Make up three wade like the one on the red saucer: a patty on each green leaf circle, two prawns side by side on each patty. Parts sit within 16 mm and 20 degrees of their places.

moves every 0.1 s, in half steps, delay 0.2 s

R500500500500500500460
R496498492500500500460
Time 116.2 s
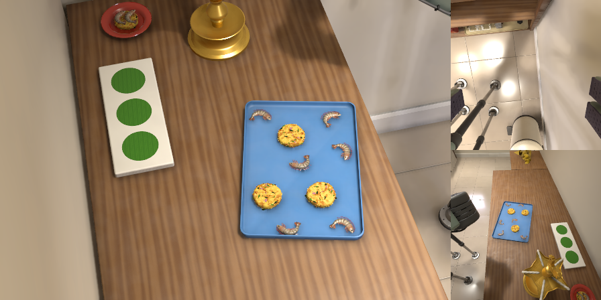C554 R585771616487599501488498599120e555730536

R491496479499500502460
R478498456500498506460
R466506430499496508465
R454516406498494510500e494510402
R445522388498494512500e499516382
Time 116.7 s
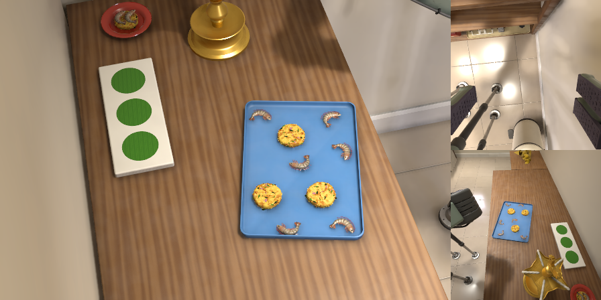C554 R581771608483599500487497599092e554731528

R442524381497496514500e504526374
R442526379497496514500e516526370
R442528379497494514500e538508361
R442530379496494516500e551512361
R442530381496494516500e568508361
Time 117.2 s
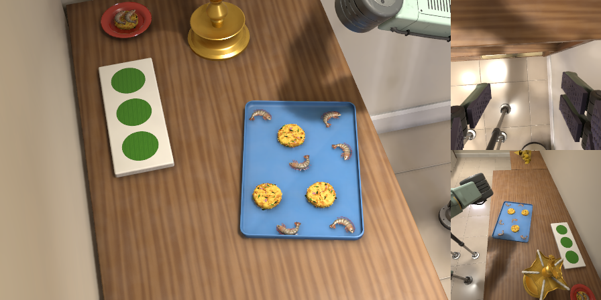C554 R566778578472596498483497598074e557736494

R441532382497494514500e578516369
R442532381497494514500e582534377
R442534379499494515500e600532379
R440536378499494515500e612532388
R440536378499496515500e611550402
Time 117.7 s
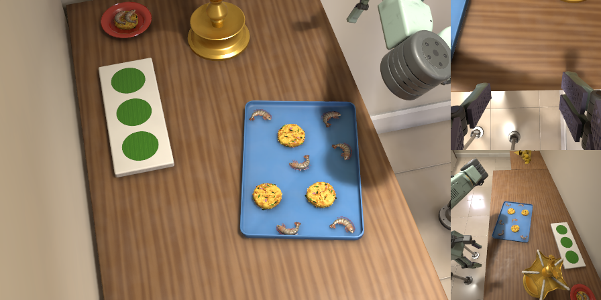C554 R551786547460591496478495598074e578743460

R441538376499496515500e608572414
R442540379499494515500e604574432
R442542379498494516500e605572445
R441542382498494516500e599572457
R444540386499494515500e593564468
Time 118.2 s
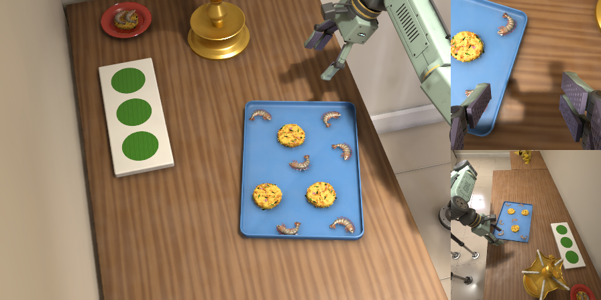C554 R536796516449586493475493597074e606759439

R450538398500496513500
R461534422500498511500
R476530451500498506500
R484520473499498504500
hold
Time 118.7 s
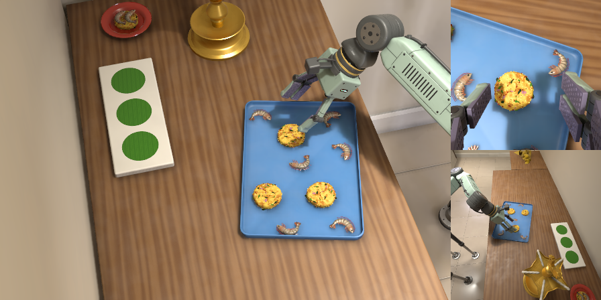C554 R525805493441580492473490596074e624772435

R498502499
hold
hold
R500500500500504500500
R501498498501512498500
R500498496501528498500
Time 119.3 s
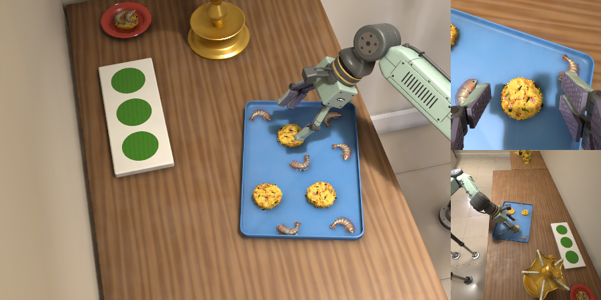C554 R524807492440580491474491596074e624773434

R500500496501544498500
R500502496500554500500
R500504494502558501500
R500504494501550503500
R500504496501534503500
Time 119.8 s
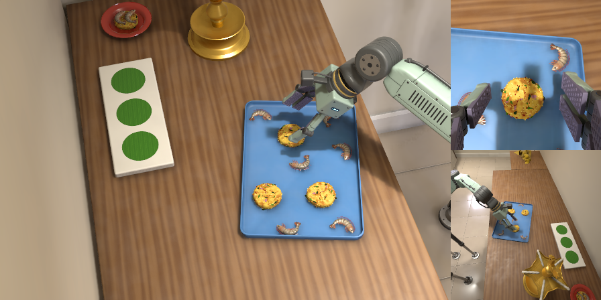C554 R524807491442580514511490599074e634778434

R498504499501518503500
R498504499499508502500
R500502500
hold
hold
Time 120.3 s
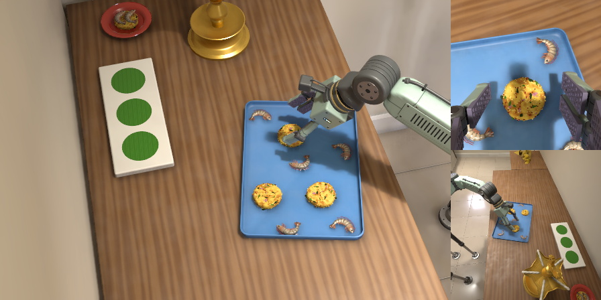C554 R524808490444579524528490596074e636781434

R497512501
R492530505
R489540507501500498500e491512501
R492536504
R497524501
R497512501500500500477
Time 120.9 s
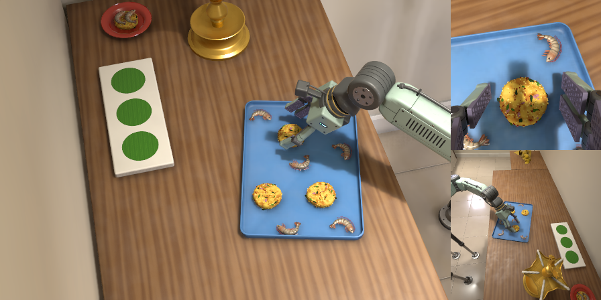C554 R523814491445580524528490596074e635784435

R500506500
hold
hold
hold
hold
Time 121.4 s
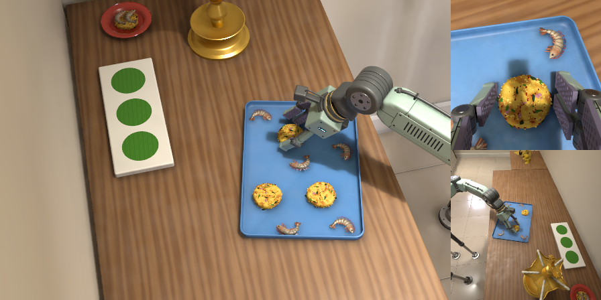C554 R523816491445580524528490596056e635785435

hold
R500494500
R500482500
R500468500
R498456499
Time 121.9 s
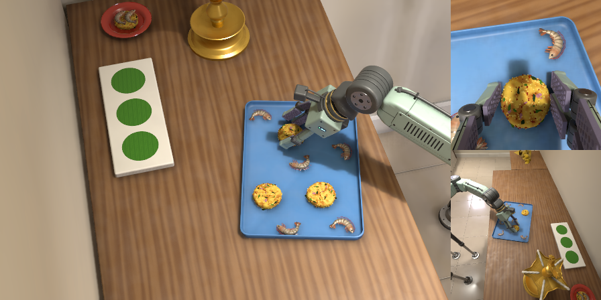C554 R523815491445580524528490596053e635784435

R500456500
R500462500
R500472500
hold
hold
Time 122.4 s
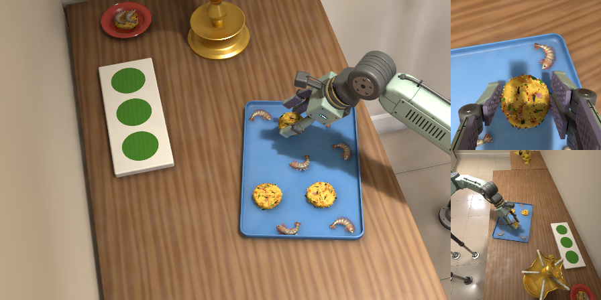C554 R523805491445580524528490596053e633779434

hold
hold
B504497500
B513490500
B526481500
B537472500
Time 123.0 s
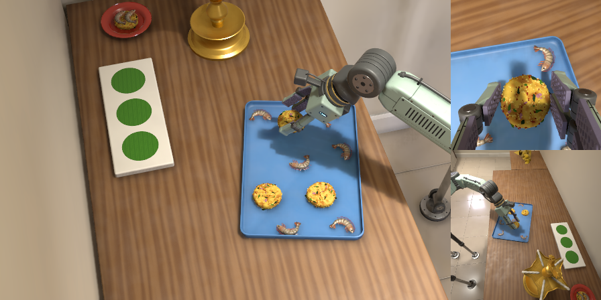C554 R521804492445580524528490596053e631779436

B545466500
B548464500
B547465500
B541469500
B532476500
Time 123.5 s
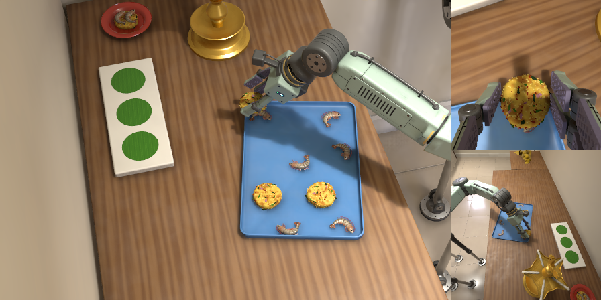C554 R497805507445580524528490596053e608779450

B520485500
hold
hold
hold
hold
